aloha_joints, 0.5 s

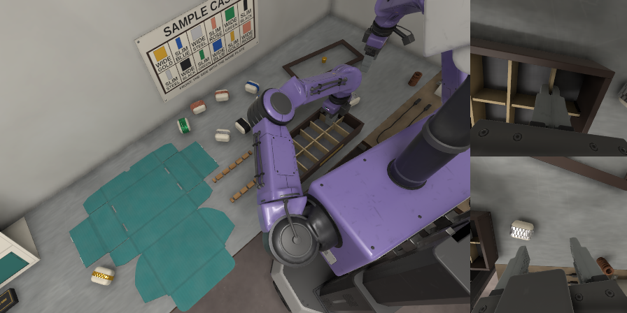R joints 152 -6 -27 104 38 -64 -43, 470 -389 152, 0 0 -100, 43 -90 0, 66. L joints 106 -19 67 72 -42 -82 -62, 392 -183 35, 0 0 -100, 19 -98 0, 3. Torso joints 655. Base. Camera -12 357 846, 48 -17 -86, -48 -87 -10
[1.849, -0.328, 1.166, 1.263, -0.734, -1.430, -1.087, 0.03, 2.653, -0.097, -0.478, 1.821, 0.664, -1.111, -0.755, 0.70, 0.655, 0.000, 0.000, 0.000]

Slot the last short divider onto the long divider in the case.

[1.850, -0.328, 1.165, 1.265, -0.735, -1.428, -1.087, 0.16, 2.653, -0.097, -0.478, 1.822, 0.664, -1.111, -0.755, 0.70, 0.655, 0.000, 0.000, 0.000]
